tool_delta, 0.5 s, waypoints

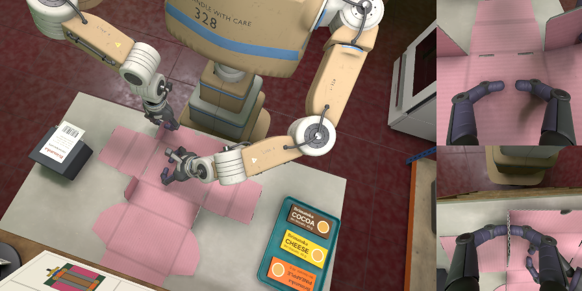R -121 818 376, 6 100 -2, 92 -7 -40, 0, tips 0 -9 130, 0 5 130. L -112 853 257, -59 76 25, 39 0 92, 16, tips 0 17 127, 0 -15 127. Base. Camera 854, 6 93 36, 100 -6 0

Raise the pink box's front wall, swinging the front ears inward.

R464501488500499500500t500511492i500483486 L491502506500499500503t500500503i500497502 B500500500
